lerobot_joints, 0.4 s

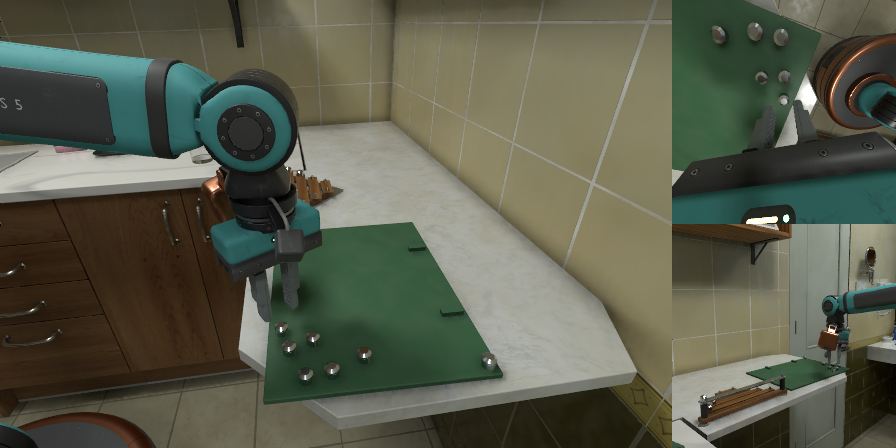R joints 27 -6 105 0 81 -124, 533 -246 968, 0 0 -100, -99 -11 0, 26. Camera 424 -580 1270, 44 75 -49, 85 -52 -3
{"j1.pos": 27.5, "j2.pos": -6.1, "j3.pos": 105.2, "j4.pos": 0.0, "j5.pos": 80.9, "j6.pos": -123.7, "grip.pos": 23}

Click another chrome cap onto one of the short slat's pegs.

{"j1.pos": 27.5, "j2.pos": -5.9, "j3.pos": 108.2, "j4.pos": 0.3, "j5.pos": 77.6, "j6.pos": -123.8, "grip.pos": 23}
